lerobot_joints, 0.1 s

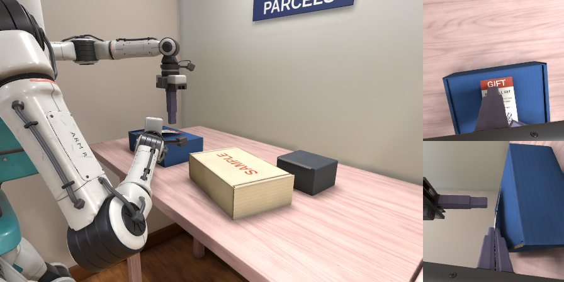R joints 11 32 -42 115 49 -15 79, 471 30 897, 59 80 -8, -15 1 -99, 0. L joints 93 11 -89 61 91 -93 48, 566 61 920, 0 0 -100, -4 -100 0, 0. Torso joints 325. Base. Camera -12 -722 1110, 68 68 -27, 71 -71 1
{"right_j1.pos": 10.6, "right_j2.pos": 32.3, "right_j3.pos": -42.5, "right_j4.pos": 115.5, "right_j5.pos": 49.2, "right_j6.pos": -14.6, "right_j7.pos": 79.3, "right_grip.pos": 0, "left_j1.pos": 92.6, "left_j2.pos": 10.7, "left_j3.pos": -88.7, "left_j4.pos": 60.8, "left_j5.pos": 91.2, "left_j6.pos": -92.7, "left_j7.pos": 47.6, "left_grip.pos": 0, "t1.pos": 325.0, "forward.pos": 0.0, "left.pos": 0.0, "turn_left.pos": 0.0}

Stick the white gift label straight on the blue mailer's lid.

{"right_j1.pos": 10.7, "right_j2.pos": 32.4, "right_j3.pos": -42.5, "right_j4.pos": 115.4, "right_j5.pos": 49.3, "right_j6.pos": -14.5, "right_j7.pos": 79.3, "right_grip.pos": 0, "left_j1.pos": 90.9, "left_j2.pos": 9.6, "left_j3.pos": -89.1, "left_j4.pos": 60.0, "left_j5.pos": 90.1, "left_j6.pos": -91.2, "left_j7.pos": 47.8, "left_grip.pos": 0, "t1.pos": 324.9, "forward.pos": 0.2, "left.pos": 0.1, "turn_left.pos": 0.0}
